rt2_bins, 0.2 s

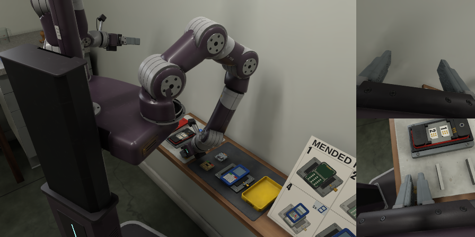R 267 -143 18, 22 60 -77, 94 -34 0, 12. L 461 257 350, 90 -33 -29, -25 -93 26, 94. Base. Camera -519 -596 821, 70 43 -57, 52 -85 0

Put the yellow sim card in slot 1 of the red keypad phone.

0 127 127 128 128 128 128 222 128 128 128 128 128 128 0 128 128 128
